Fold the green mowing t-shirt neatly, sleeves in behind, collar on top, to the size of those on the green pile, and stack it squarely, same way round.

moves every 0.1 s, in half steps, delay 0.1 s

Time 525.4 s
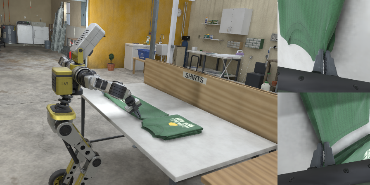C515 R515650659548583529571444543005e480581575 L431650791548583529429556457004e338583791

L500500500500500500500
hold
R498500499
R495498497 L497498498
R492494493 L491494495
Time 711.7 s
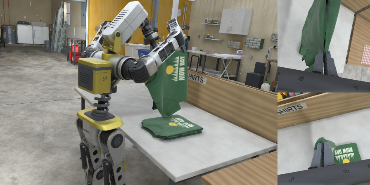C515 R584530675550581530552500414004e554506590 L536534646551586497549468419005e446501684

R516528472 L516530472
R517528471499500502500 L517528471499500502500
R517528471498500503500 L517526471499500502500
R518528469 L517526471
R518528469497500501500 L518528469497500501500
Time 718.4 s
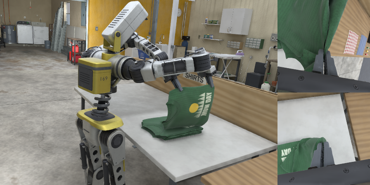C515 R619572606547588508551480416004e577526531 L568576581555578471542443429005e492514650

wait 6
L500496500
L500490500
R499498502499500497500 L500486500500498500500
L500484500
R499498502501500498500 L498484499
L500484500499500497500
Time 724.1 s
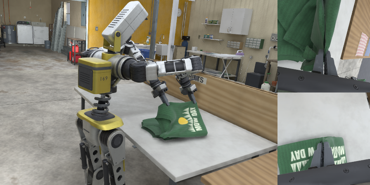C515 R604610639552585502550472418004e578536569 L556610610555576465541440432005e485529674

R481530533498500496500 L484532532494500499500e477526531
R481530533498498496500 L484532532
R482528531497498498500 L484528532497502498500
R482528531497500498500 L482530531497502498500
R481528533498500496500 L481530533496500500500
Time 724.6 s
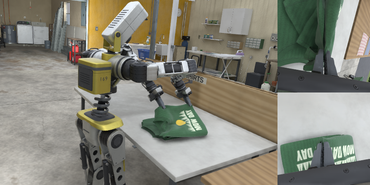C515 R599618647554584500549468419004e575542580 L551618619555574462540436434005e479537682

R480530535498500496500 L479530532496500500500
R481528533497500498500 L482528531495500497500
R481528533495498497500 L482528531495500497500
R481526533496498495500 L482528531492500498500
R481526533496500495500 L482526531492502498500
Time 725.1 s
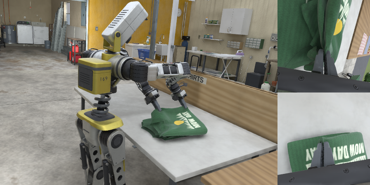C515 R594626656556583497549464420004e568548592 L546626627556571458539433437005e472544689

R482526531496500495500 L482526531493502496500
R482524531496498495500 L483524529493500496500
R483522529498498496500 L484524528493500496500
R482520527498500496500 L485520526495500497500
R486518524498500496500 L486518524494500499500
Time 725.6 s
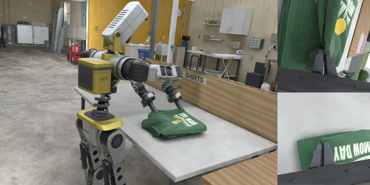C515 R589632664559581494547460422004e559556602 L542632635558567453536428441005e465549693

R488516521497500498500 L488516521
R490514517497498498500 L490512517497502498500
R490510513 L493510512497502498500
R494506510 L494508510
R499504506 L497504505
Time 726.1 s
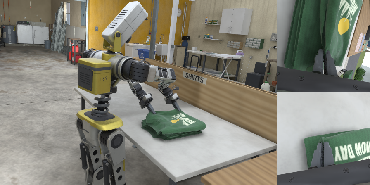C515 R586636668561579493547457423004e551561607 L539636640559564451534425443005e463550694

R498502503
hold
hold
R499502502 L499502502498500499500
R500504504 L498504503
R498506508503500499500 L499508506498500499500
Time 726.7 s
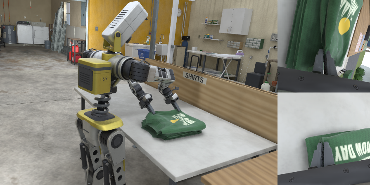C515 R586637669561579493547457423004e550562608 L538636640559564450534425444005e463550694

R497506510506500501500 L499508506
R496508511505500503500 L499508506498500499500
R497510512505500503500 L500508507497500498500
R495510513506500501500 L499508509e495514501
R497508512506500501500 L499508506498500499500e488514505
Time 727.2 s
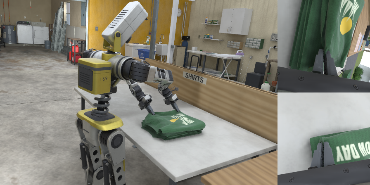C515 R585639672559581496548461421004e548564609 L538639642559562449533423445005e462551694

R498508511 L498508508498498499500e495512501
R498508511505498503500 L500510507
R496508511506498501500 L499510509497500498500
R497508512506500501500 L499508506
R497506510503500502500 L499506506
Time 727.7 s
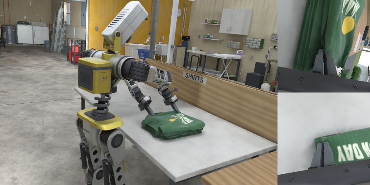C515 R584641675558581500549466420004e546565609 L538641644560561448532422447005e461554694

R499504506503500502500 L500504504
R500504504
L500502500
hold
hold
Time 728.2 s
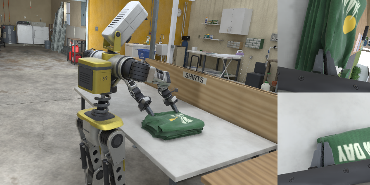C515 R584642676557582501549468419004e544567610 L538642645560561448532422447005e462554694

hold
hold
hold
R500500500
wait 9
R500502500500500500512
hold
R499500502
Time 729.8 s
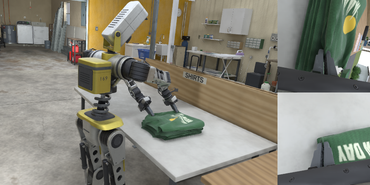C515 R584642676557582501549468419004e545566610 L538642645560561448532422447005e461555694

hold
R500500500500500500510
hold
R500498500
hold
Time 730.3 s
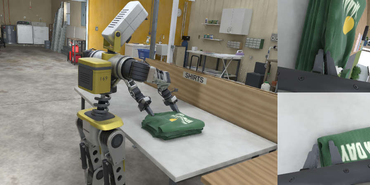C515 R584642676557582502549468419026e544567610 L538642645560561448532422447005e461555694

R500496500
R498490499
R496480500500500500503
R494462499
R489448498
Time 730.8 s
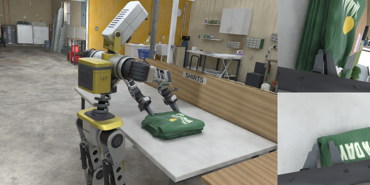C515 R583639676557582502549468419026e546565610 L538642645560560448532422447005e461555694

R485446494499492502500
R483456490498484503500
R486462480497476505500
R485466475496472507500
R487470467497468510500
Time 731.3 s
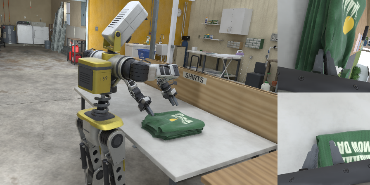C515 R580627674555583507558468425029e557553604 L538642645560560448532422447005e461555694

R487474462497468510505
R489478459495468509500
R490482457495468509506e537468448
R491488456495466509500e534470446
R489492455497466510505
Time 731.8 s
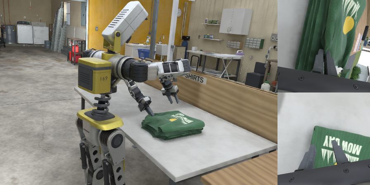C515 R576620664545587519579471446040e569543590 L538642645560560448532422447005e461555694

R486496457497468510500
R484498460498468508506
R482502459496466507500
R484502460495466509506
R482502459495468509500
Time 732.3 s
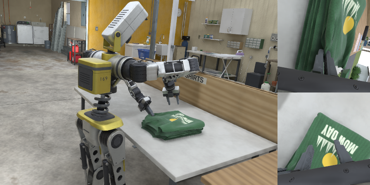C515 R573619653531591528594476474051e577539575 L538642645560560448532422447005e461555694

R482502459497468510506
R480502458497466510500
R480502458496466507505
R480502458496466507500e506492457
R480502458497468510506
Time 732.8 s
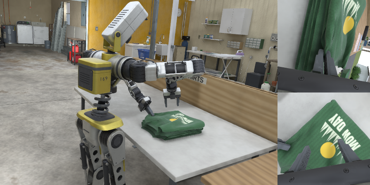C515 R568619642515594532598483505068e580538562 L538642645560560448532422447005e461555694

R480504458497468510500
R479506456496468507506
R480504458496468507500
R482504464496470507500
R484506468496476507500
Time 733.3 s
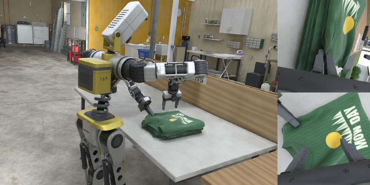C515 R562620630499595531593490535080e581538550 L538642645560560448532422447005e461555694

R487506471497480505500
R489504480498486503500
R494502487499490502500
hold
hold
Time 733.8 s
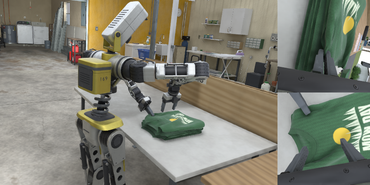C515 R559621624490595528586495550080e582539545 L538642645560561448532422447005e461555694

R500500500
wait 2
R500502500
R498504499501500503500
R495508497
R494510494
R493514492
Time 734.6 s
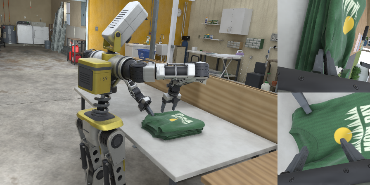C515 R559622623488595528586496551080e582540544 L538642645560561448532422447005e461555694

R492518491501500503500e500502500
R491520488
R494520487501498503500
R496522484501498505500
R496524484
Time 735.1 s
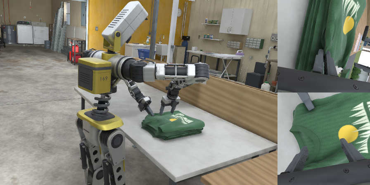C515 R557627621487595528586497551080e582541544 L538642645560560448532422447005e461555694

R496524484501500503500
R497522485501500503500e499518486
R500524484501500503500e499524481
R504524486501498503500e498524480
R505526484
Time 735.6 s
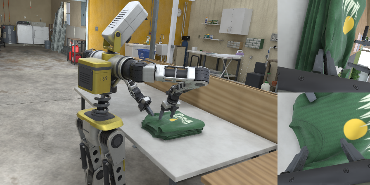C515 R556633616483594529586499551080e581546540 L538642645560561448532422447005e461555694

R506526482
R509526480
R510526478
R511522477
R511516477e493518468
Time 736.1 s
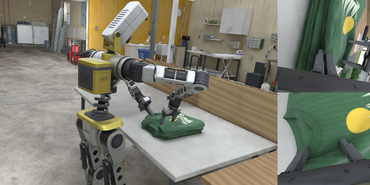C515 R558640611483594529585500552080e581550536 L538642645560561448532422447005e461555694

R515508474e492514463
R517506471e491506467
R519506472e493498473
R520506470e493494473
R518506469
